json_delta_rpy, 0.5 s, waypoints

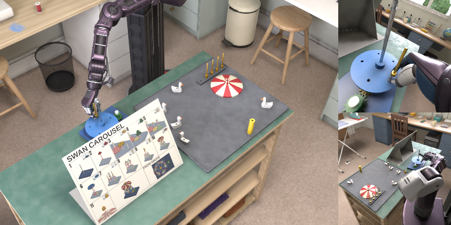R 28 -801 874, 34 -13 -93, -29 -96 3, 3, tips 13 29 104, 13 51 106, 5 37 57, -8 35 50, -18 34 46. Base. Camera 771 -1786 2197, -26 62 -74, 92 39 0

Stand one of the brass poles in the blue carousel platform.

{"arm": {"position": {"x": -0.3, "y": -0.2, "z": -4.5}, "grip": 0.00, "thumb": {"thumb_x": 0.4, "thumb_y": 4.9, "thumb_z": -1.4}, "index": {"index_x": 0.7, "index_y": -5.4, "index_z": -1.4}, "middle": {"middle_x": -0.1, "middle_y": 0.1, "middle_z": -0.3}, "ring": {"ring_x": -0.1, "ring_y": 0.0, "ring_z": -0.5}, "little": {"little_x": 0.5, "little_y": 0.0, "little_z": -0.4}}, "base": {"forward": -0.1, "left": 0.0, "turn_left": 0.0}}
